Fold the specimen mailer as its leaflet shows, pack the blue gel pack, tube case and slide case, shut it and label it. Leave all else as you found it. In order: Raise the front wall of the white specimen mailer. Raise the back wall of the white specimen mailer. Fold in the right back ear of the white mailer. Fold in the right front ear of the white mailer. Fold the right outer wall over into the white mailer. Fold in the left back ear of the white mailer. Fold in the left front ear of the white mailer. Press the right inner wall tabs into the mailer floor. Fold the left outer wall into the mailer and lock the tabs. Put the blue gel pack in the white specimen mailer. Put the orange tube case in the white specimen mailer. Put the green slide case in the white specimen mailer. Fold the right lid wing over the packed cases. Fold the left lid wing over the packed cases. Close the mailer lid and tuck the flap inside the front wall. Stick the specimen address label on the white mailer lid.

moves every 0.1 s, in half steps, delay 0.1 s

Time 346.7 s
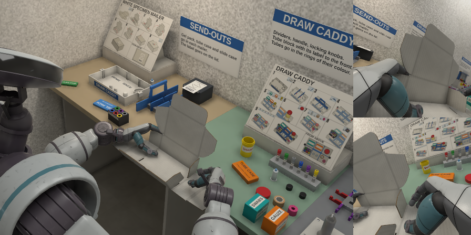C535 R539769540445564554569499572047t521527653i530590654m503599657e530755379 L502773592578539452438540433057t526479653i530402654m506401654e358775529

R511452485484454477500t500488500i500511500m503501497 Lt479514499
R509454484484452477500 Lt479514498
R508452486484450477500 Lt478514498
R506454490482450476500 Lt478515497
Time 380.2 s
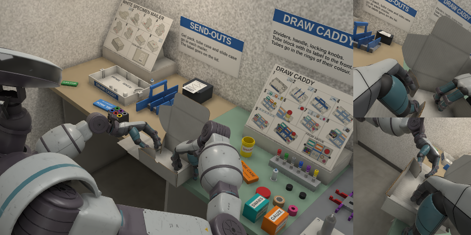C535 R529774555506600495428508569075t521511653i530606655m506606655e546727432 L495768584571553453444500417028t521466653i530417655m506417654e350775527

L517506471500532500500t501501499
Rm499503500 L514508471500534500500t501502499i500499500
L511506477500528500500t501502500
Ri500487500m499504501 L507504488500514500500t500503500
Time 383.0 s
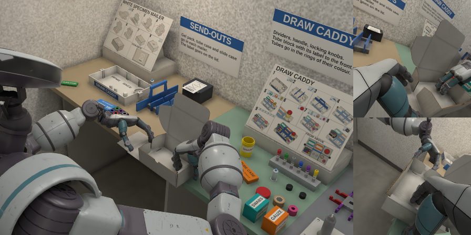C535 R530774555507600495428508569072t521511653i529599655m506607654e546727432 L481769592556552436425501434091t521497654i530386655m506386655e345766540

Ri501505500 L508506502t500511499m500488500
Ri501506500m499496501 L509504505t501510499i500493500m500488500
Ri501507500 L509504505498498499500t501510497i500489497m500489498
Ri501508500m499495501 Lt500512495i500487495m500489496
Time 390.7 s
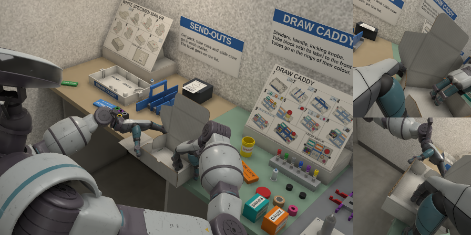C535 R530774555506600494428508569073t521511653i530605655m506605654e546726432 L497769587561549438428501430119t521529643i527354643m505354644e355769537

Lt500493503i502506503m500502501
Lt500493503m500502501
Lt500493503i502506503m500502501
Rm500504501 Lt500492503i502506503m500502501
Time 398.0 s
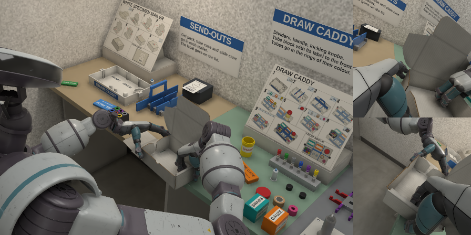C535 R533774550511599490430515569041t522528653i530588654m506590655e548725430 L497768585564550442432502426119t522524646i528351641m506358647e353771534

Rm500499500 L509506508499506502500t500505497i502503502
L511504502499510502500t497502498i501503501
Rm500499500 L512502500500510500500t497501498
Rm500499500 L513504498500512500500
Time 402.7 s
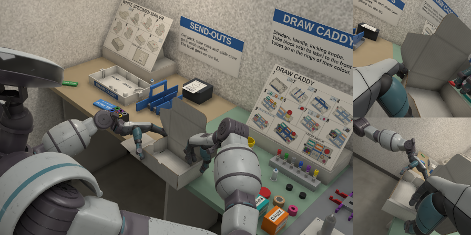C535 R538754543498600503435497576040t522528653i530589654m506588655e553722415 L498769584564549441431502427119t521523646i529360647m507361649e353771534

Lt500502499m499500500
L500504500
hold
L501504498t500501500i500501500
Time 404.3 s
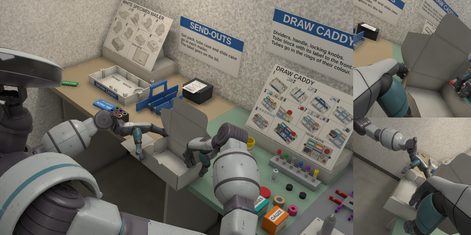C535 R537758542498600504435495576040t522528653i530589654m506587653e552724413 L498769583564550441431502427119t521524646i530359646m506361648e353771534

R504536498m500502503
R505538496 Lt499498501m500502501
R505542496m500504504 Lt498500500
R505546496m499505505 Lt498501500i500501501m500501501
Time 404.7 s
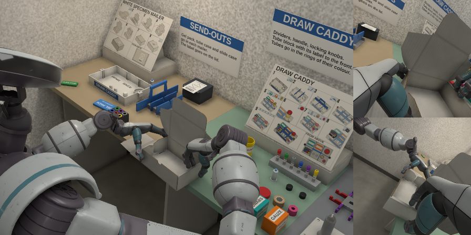C535 R537759542498600506435494576039t522528653i530589654m506586651e552725412 L498769583564550441431502427119t522523646i529358646m506360649e353771534

R505550496 Li500501500m500501500
R506550494m499507508 Lt499501499
R507550495 Lt500501499m500500499
Rm500509509 Lt501501499
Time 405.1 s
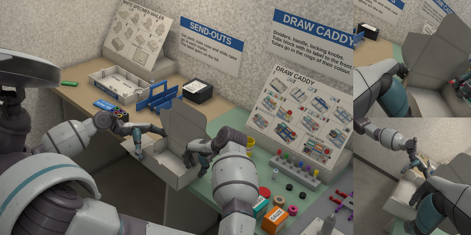C535 R536760542497600508435492576038t522528653i530589654m506585650e551726411 L498769583564550441431502427119t520525645i529359646m506360649e353771534

Rm500510510 Lt501499500i500501501
Rm500511510 Lt501496502i500503502m499501501
Lt500494502i500504502m499502501
Rt500499500i500501500m499514510 Lt500496502
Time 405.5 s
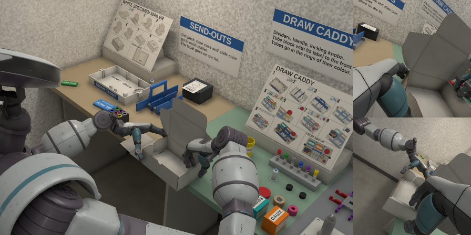C535 R537759542497600508435492576038t522528653i530589654m506584651e551726411 L498769583564550441431502427119t521524645i529359647m506360648e353771534

R506534494t500495500i500504500m499519509 L507502504499500502500t500497501
R506512494t500492500i500508500m499525508 Lt500499501i500502501
R505478503t500489500i500510500m500519500 Lt500499500m501500500
R501444505t500489500i500512500m500507496e513464514 Lt499500500i500501500
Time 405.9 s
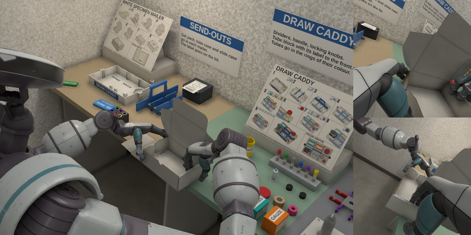C535 R538761541497600504435495576057t521522653i530594655m505605660e551727411 L499770583563550441431501427119t521524646i530360647m505361649e353771534

R482468515488502493500t500490500m500500496 Li500501500
R472492532480504486500t500494500m500495496 L497502498t500501500
R476530537483500485500
R487560527490494489500 Li500500501
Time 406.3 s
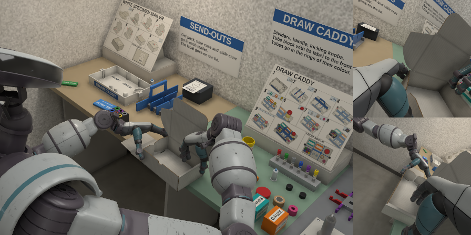C535 R534755545504600495437506577073t521511653i530604655m505606655e553720419 L498769583563550441431501427119t521524645i530360647m506361649e354771534

R494574515492490493500 Lm499500500
R494572510494488494500
R494558506 Li500502501m500501501
R496544502 Lt501499500
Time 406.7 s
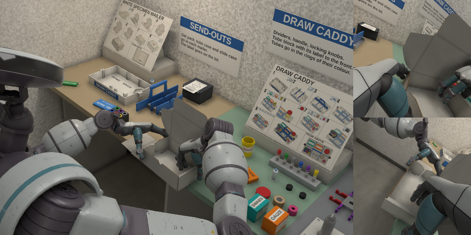C535 R533770549510599490432514572073t521511653i530605655m505605654e550723427 L498769583563550441431501427119t521525645i530359647m506361649e354771535

R499532502
R500532500500500500500 Li500501500
R501528498
R502528497i499503501
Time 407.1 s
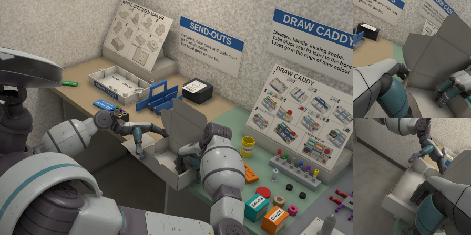C535 R533774549509599491431512572072t521511653i530602654m505604654e548726427 L498769583563550441431501427119t522524645i529359647m506361650e354771534

Rm501502501
Ri499505501 Lt499500500
hold
R502530497i499506501 L502504501499506497500t499501500i500501500m500499499
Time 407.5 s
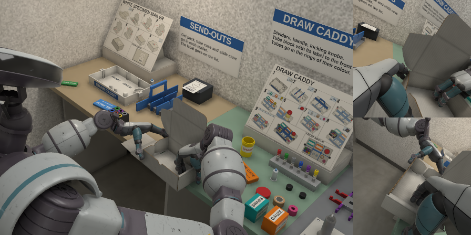C535 R532774549507599492431510572071t521511653i530602654m506604654e548726427 L498769583563550441431501427119t522524645i530359647m506361649e354771534

R502536497m500502501 L502502501496512495500t500501500
Ri499507501 L494502510496512495500t500504498i500497498m500495496
Ri500508500 L483504525498512499500t501503498i501501500m500499498
Ri500509500 L466502543t497502498i501499499m500496497
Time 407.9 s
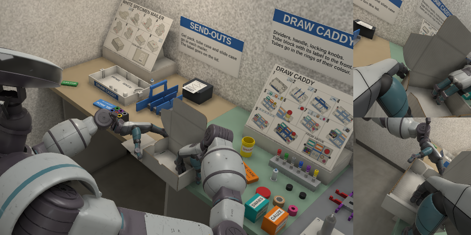C535 R532774549507600493431509572071t521511653i530602655m506604655e548727426 L497769584560547436426502432119t521527645i529356645m506358647e354770536

Ri500509500m500503501 L455500557t500500499i501502501m500500501
R501536498i500509500m500502501 L461502547t500495503i500504503m500504503
Ri500510500 L478500529503498502500t501492506i500508506m500509506
Ri500511500 L490502517505498503500t501489507i500511507m500511507
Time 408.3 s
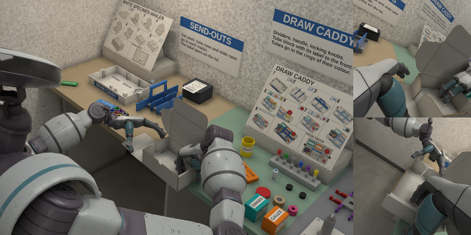C535 R532774549507600494431509572072t521511653i530602655m506604654e548727426 L488769593559547435425502434119t521526645i530359647m506359648e351767539

Rm500503501 L491500516505498503500i500512506m500511505
Ri500512500 L491500516504498505500t500492503i500512504m500511503
L491500516504500505500t500492503i500511502m500511501
Ri500512500 L496500511503500502500t500491503i500509501m500510501
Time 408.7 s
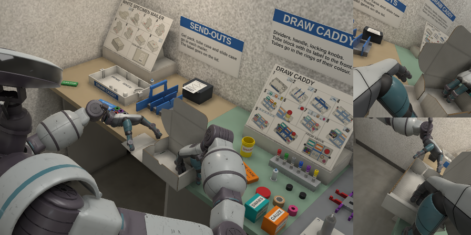C535 R533774549507600494431509572072t521511653i530603654m506605654e548727426 L486768595559552438426503433119t521515651i530374654m506372654e349766541

Ri500513500 Lt500493502i500508500m500510500
Lt500493501m500505500
Ri500514500 Lt500494500i500504500m500505500
Lt500492500i500504500m500505500
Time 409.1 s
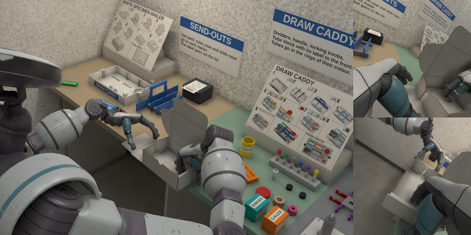C535 R533774549507600494431509572073t521511653i530603655m506605654e548727426 L485768596559553438426504433101t521505654i530384655m506383654e348765541

Lt500499500i500502500m500501500
Ri500514500 L503504506t500489501i500510500m500505500
Ri500515499m499502501 L504506509t500500499i500501500m500501500
Lt500498499
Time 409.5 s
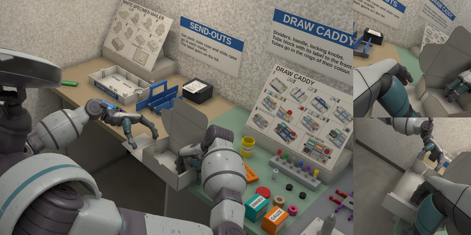C535 R533774549507600494431509572073t521511653i530603655m506606654e548727426 L485768596559553438426504433088t521497654i530390655m506387654e348765541

Rm499501501 Lt500503499i500498500m500501500
Ri500515499 Lt500499500i500499500m499500500
hold
Ri500516499 L501504505502502501500t500498500i500501500m500501500
L481504505514510499500t500498500
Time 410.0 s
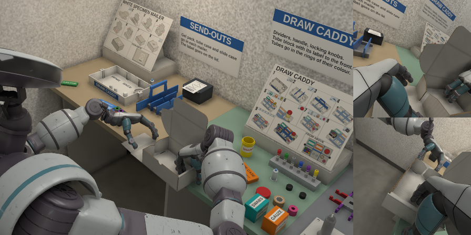C535 R533774549507600494431509572073t521511653i530604654m506606654e548727426 L485768597558553438426504433089t521497653i530388655m505388654e349765542

Rm499500501 L455504506529520498500t500494500i500504500m500502500
Ri500516499 L440504507537526496500t500499500i500501500m500501500
Ri500516499 L438502508537528496500i500499500
L441506505537528496500i500498500
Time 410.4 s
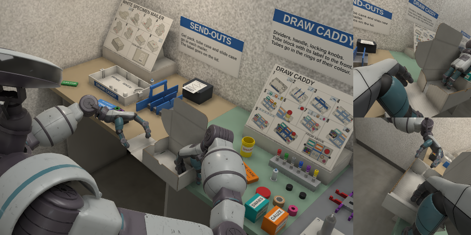C535 R533774549507600494431509572074t521511653i529606654m506605654e548727426 L475768597551565444417519447083t522494653i530391655m506389654e343763543

L445506503537526496500
Rm500501501 L446510494537516489500
Ri501510500 L450518482535504479500
Ri501508500 L453526473536498475500
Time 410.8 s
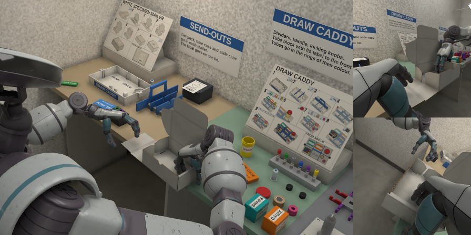C535 R533774549506600494431509572076t521511653i530611654m506605654e548727426 L462770597549576457413537467085t521495653i530389655m506389654e334761541

Ri501506501 L457528470534494474500
Ri501504501 L457528470535494472500
Ri500502501 L459530471535494472500
Ri500501500 L463534476535494472500
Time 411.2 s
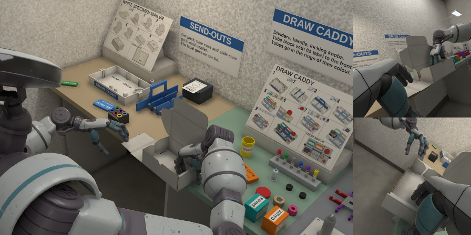C535 R533774549506600494431508572077t521511653i530612655m506605655e548727426 L453774591566573480425562478085t521495653i530389655m506389654e325770520

Ri501500500 L472542481533492471500
Ri500499500 L486558485527486469500
Ri500498500 L500574488519478467500
Ri500497500 L511586493515474467500e587544391
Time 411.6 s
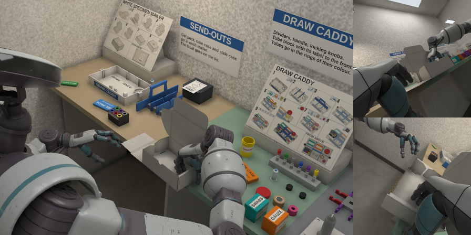C535 R532774549506600494431508572076t521511653i530611655m506604655e548727426 L448783587581558502443581489085t521495653i530389655m506389654e330781495

Ri500496500m499503501 L519590499515474467500e579530421
Ri500495501m499504501e502494508 L531584511513476470500e573520459
Ri500494501 L541572524511478474500e570514492
Ri501494501m500505501 L559544546506486485500e565508531
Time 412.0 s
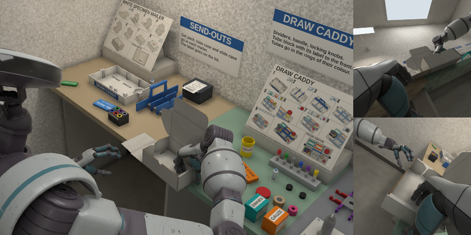C535 R532774550506600494431508572075t521511653i530610654m505603655e548727426 L452799589591535523467594489085t521495653i530389655m506389654e347788477

Ri501493501m500505501 L570520559e557502557
Ri501492501m500506501 L552504546
Ri500491501
Ri500490500m500506500
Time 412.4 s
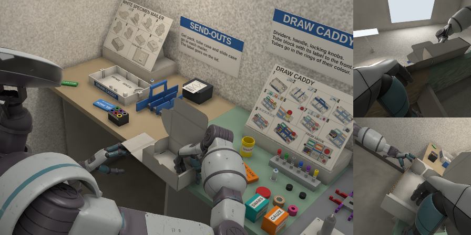C535 R532774550506600494431508572075t521511653i531609655m506604655e548726426 L463802598591530527471595490085t521495653i530389655m506389654e359789486

Ri500490500
Ri500489500m500506500
Ri500489501
Ri500488501 L503504502
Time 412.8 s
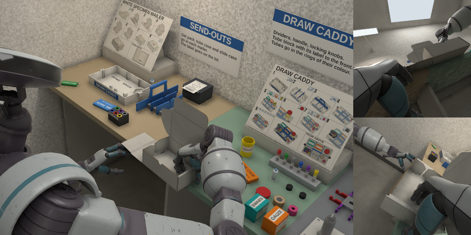C535 R532774550506600494431508572076t521511653i530608654m506606654e548727426 L462802598591531527471595490085t521495653i530389655m506389654e359789486

hold
Ri500487500m500502501
hold
Ri500487500m500501501
Ri500487500m500501501
Ri500486500m500501501 L502484504499508502500
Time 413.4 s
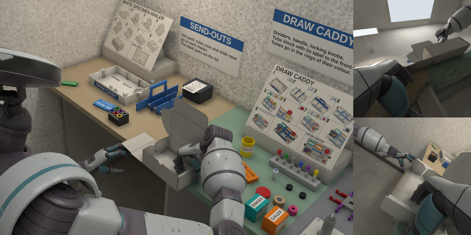C535 R532774550506600494431508572075t521511653i530607654m506607654e548727426 L463802598591531527471595490085t521495653i530389655m506389654e359789486

L498444511498526503500
Rm500500501 L494426518496540507500
Ri500485500 L492442521494544510500m500497500e441462616
Rm500500501 L496458519493544512500m499495501e455458620
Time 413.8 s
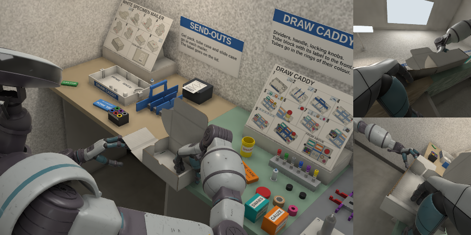C535 R531774550506600494431508572075t521511653i530606654m506606654e548727426 L461791599594534508466594494084t521495653i530389655m506392654e352786497

Rm500500501 L502454517493544512500e473452618
L505446512492540514500m499496500e477454602
L508436502494526515500e472460572
Ri500487500m500500501 L512432491494516518500m500500499
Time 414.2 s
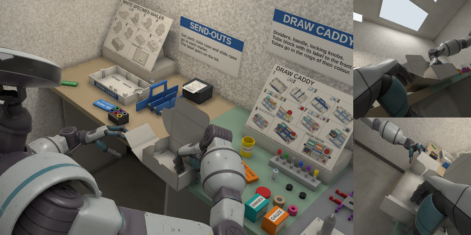C535 R531774550506600494431508572073t521511653i530603655m506606654e548727426 L461781600588542479457590501086t521495653i530390655m505387655e345777520

Ri500489500 L519428483494512518500m500502500
Ri500491500m500499501 L526434476494510518500
Ri500494500 L531442472496508519500
Ri500496500 L532448465495502520500
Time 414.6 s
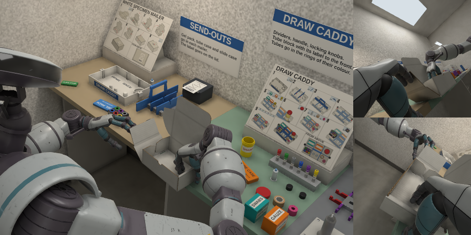C535 R531774550506600494431509572071t521511653i530598655m506606654e548726426 L465766595580553470445584502085t521495653i530390655m505389654e338770530

Ri500498500 L533452459492492521500i500498500e455470522
Ri500500501m500498502 L537460452493486519500e450470517
Ri500501501 L539468449493484517500
Ri500503501m500497502 L542478448491482516500
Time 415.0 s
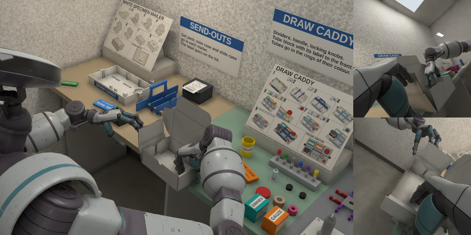C535 R532774550507600494431509572071t521511653i530598655m506607654e548727426 L471757585572563472433574495086t521495653i530389655m505389654e329763536

Ri500504500 L545488447489480515500
Ri500505500m500496501 L545496450491480511500t500499500
Ri500506500m500495501 L542504455492480507500t500495500i500502500m501502500
Ri500507500 L536508463495482501500t500488500i500507500m501504500e489488507
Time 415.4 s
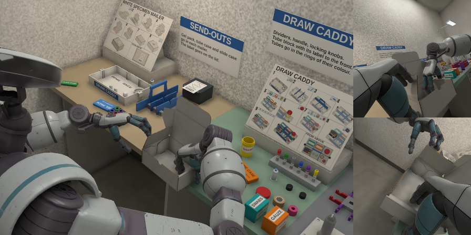C535 R532774550507600495431509572072t521511653i530599655m506608654e548727426 L480754574569569477427566480085t521495653i529389655m505389655e322756540

Ri500508500m500494501 L529510475499488495500t501479499i500513500m500508499
Ri500509500 L523514488503494490500t501476498i500516499m500510499
Ri500510500m501493501 L522516494506500485500t502472496i500521498m500513499
Ri501511500 L520516498506504485500t499508501i501501500m500503501
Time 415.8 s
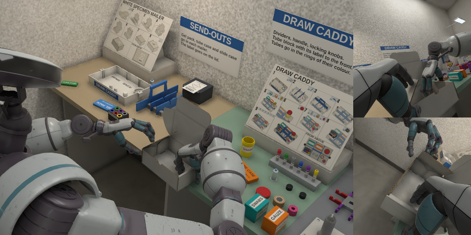C535 R532774550507600495431509572072t521511653i530599655m505608654e548727426 L485755569574565483433569474051t522472652i529402654m506398654e322757539

Ri501512500m501491502 L518516501506504490500i501494501
Ri500512499m501491501 L516516500506500494500t498517502i501492501m500499501
Ri500512499m500490501 L516514496507496500500i501497500
Ri500510499 L516514493509498508500t500497500i500504500m500504500
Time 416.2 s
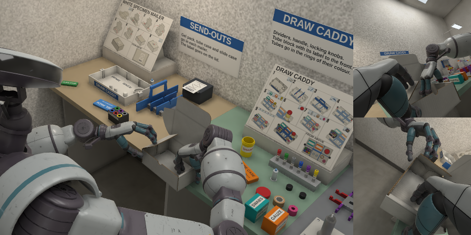C535 R532774550507600495431509572075t521511653i530605654m506608654e548727426 L488757568578560485438575478061t521482653i530400655m506401655e326763533

Rm500490501 L516512496510502518500t500496500i500501500m500501500
Ri500505500 L515512497512506528500t501492499i500504499m500501499
L514512496513506538500
Ri500503501m500490501 L514512496511504544500i500502500
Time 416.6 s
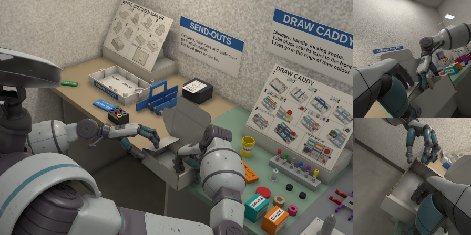C535 R532774550507600495431509572076t521511653i530609654m506607654e548727426 L490760567568572489427567486053t522476653i530403654m506403654e327758541

Ri500502501m500489501 L514510499510502543500t500498500m500501500
Ri500501501 L513510501508502537500
Ri500498501m500496501 L508508502506502522500
Ri500496501m501500500 L504506505500502507500
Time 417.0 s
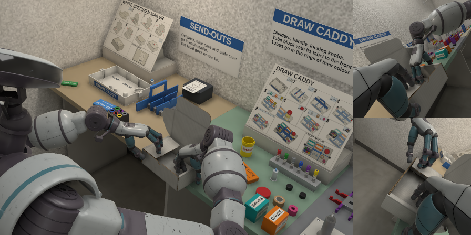C535 R532774549506600494431508572073t521511653i530612654m506597655e548727426 L491762566546589495411545491049t522473653i530404655m506403654e335754549

Ri500495501m500502500 Lt500497500i500503500m500503501
Ri500494501m500504500 L502504504t500496499i500504499m500504500
Ri500493501m500506500 Lt500498500i500503500m500503500
Ri500492501m500506500 L503504502499500502500i500501500
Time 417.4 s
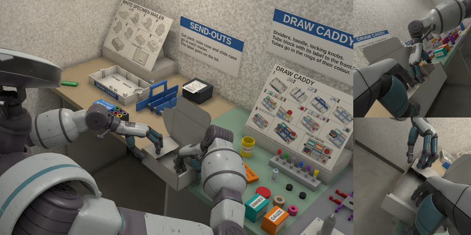C535 R532774550506600494431508572073t521511653i530611654m506599655e548727426 L491762566545589494411544492044t522470652i530407654m506404654e336754551

Ri500490501m500506500 L504508500500500507500
Ri500489501m500506500 L505512499505498519500
Ri500489501m500505500 L505514499509498528500
Ri500489501m500504500 L503512502511502529500
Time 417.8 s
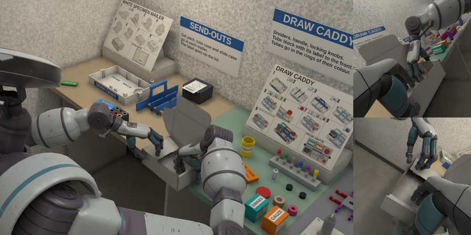C535 R532774550506600494431508572075t521511653i530609655m506604654e548727426 L491763566537593497407537492044t522471653i530408654m506404654e338753552

Ri500488501 L500512507508512526500
Ri500487501 L496512514505524524500t499503500i500499500
Ri500486500 L496510519501532522500t499507500i500498500m500501500
Ri500486500 L495510520501536519500t499511500i500495500m500499500
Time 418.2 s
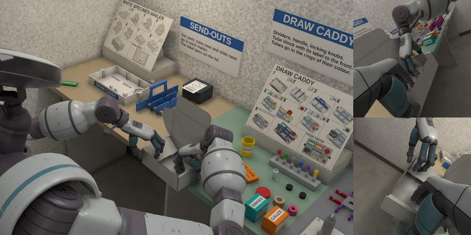C535 R532774550506600494431508572076t521511653i530609655m506607654e548727426 L489765567520598500402520505046t522472653i530407654m506403654e345748559

Ri500485500 L497512521500538516500m500499500
Rm499501501 L501512522501542514500m500499500
Ri500485500m499500501 L507514523502546513500t500497500i500501500
L512516523503546511500t501491500i500505500m500502500
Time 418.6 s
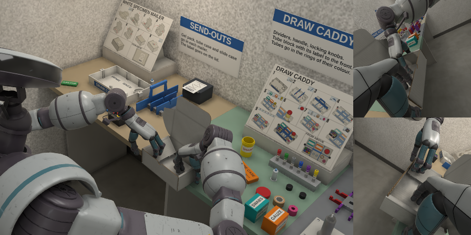C535 R531774550506600494431508572076t521511653i529608655m506606654e548727426 L488766571509600498407509534059t521481653i530403654m506401654e352741566

Ri501484500 L514518520503544511500m500503500
L515518518506542510500
Ri501484499 L514518515505538507500
Ri501483499 L514520513501530505500t500497500i500502500m500503500
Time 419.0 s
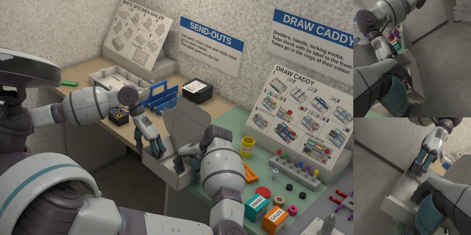C535 R531774550506600494431508572075t521511653i530607655m506606655e548727426 L489769575502600499422502563047t522473653i530407654m506403654e364738570

Rm499500500 L513522510501522503500i500503500
Rm500499501 L512522507501512503500m500502500
Ri500495500 L511520504t500498500i500504500m500502500
Ri500497501m500498502 L509512505t500498500m500503500
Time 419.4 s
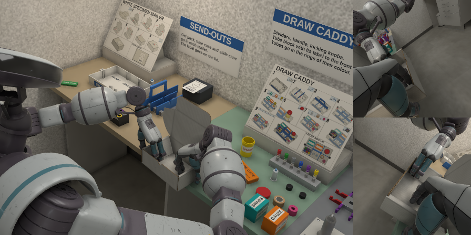C535 R531774550507600494431509572070t521511653i530596654m506607654e548727426 L491773576500600499432501573043t522471653i530409654m506406654e371737571

Ri500498501 L503506506t500497500i500504500
Ri500500501m500497502 L500502507m500502500
Ri499502501 L498500508t500497500i500504500m500502500
Ri499503500 L497500510i500505499m500502500
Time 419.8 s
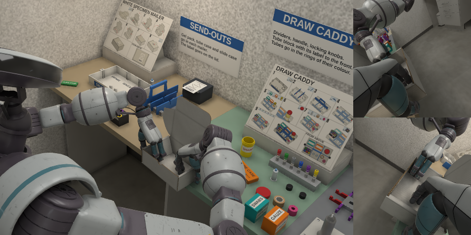C535 R532774550507600494431509572071t521511653i530597655m506607654e548727426 L491773577500600500432500573038t522468653i530410655m506409654e372737571

Ri499505500m500495501 L497500510t500497500m500503500
Ri499506500 L498500508t500497499i500506499
Ri499507500 L500500507t500496499i500506499m500503500
Ri499508500m500493502 Lt500496499i500507499
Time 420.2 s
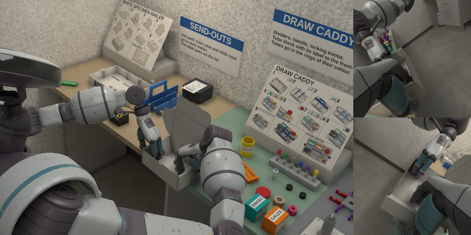C535 R532774550507600495431509572071t521511653i530598655m505608654e548727426 L490772578500600500432500573033t522464652i530411655m506411654e371737571

Ri499509500 Lt500496499m500503499
Ri499510500m501492502 Lt500496499i499508499m500504499
Ri500510500m501491502 Lt500496499i499509498
Ri500509500 Lt500496499m500504499
